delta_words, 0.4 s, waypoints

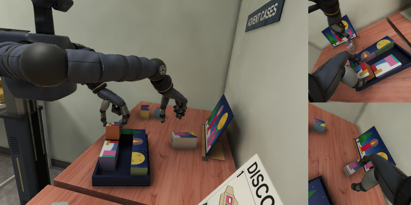R 86 274 674, 1 100 0, 81 -1 59, 67, tips 15 6 125, 23 88 125, 6 88 125, -10 40 66, -21 39 59. L -134 301 643, 0 99 -12, -100 -1 -7, 46, tips 15 -15 125, 24 -76 125, 6 -76 125, -10 -43 56, -22 -42 51. Base. Camera 418, 2 31 95, 100 -7 0

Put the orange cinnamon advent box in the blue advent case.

R right 0 open 1t500500500i500500500m500500500r500500500l500500500 L down 6 near 4 tipaway 5 tipleft 1 close 15t501489499i499505499m500506498r500500500l501501501 B500500500
